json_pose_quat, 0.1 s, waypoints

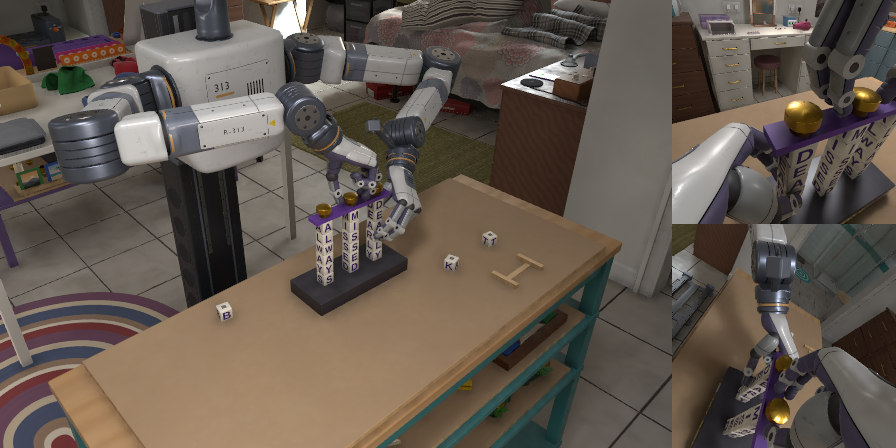R 478 -1 1013, 0 0 -100, 23 97 0, 34, tips 15 22 124, 24 71 126, 7 71 125, -10 40 66, -21 39 60. L 481 66 907, -13 -63 -77, -98 21 0, 19, tips 15 -30 125, 25 -65 125, 6 -63 125, -10 -43 56, -22 -42 51. Base. Camera 1189 -668 1564, -63 56 -53, 67 74 -1
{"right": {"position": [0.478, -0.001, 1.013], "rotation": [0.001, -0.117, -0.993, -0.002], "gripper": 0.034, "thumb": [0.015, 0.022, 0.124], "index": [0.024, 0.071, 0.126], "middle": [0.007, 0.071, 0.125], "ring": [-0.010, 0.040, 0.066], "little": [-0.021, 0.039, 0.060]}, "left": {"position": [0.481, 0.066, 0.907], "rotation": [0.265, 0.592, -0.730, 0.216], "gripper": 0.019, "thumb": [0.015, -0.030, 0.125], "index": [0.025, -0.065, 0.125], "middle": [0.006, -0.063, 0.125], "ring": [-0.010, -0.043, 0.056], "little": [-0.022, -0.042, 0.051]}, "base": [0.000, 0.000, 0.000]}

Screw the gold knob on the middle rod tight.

{"right": {"position": [0.478, -0.002, 1.013], "rotation": [0.002, 0.113, -0.994, 0.000], "gripper": 0.024, "thumb": [0.015, 0.027, 0.124], "index": [0.024, 0.065, 0.126], "middle": [0.007, 0.067, 0.125], "little": [-0.021, 0.039, 0.059]}, "left": {"position": [0.481, 0.067, 0.908], "rotation": [0.259, 0.598, -0.727, 0.217], "gripper": 0.005, "thumb": [0.018, -0.052, 0.118], "index": [0.022, -0.053, 0.122], "middle": [0.006, -0.053, 0.121], "little": [-0.021, -0.042, 0.051]}}
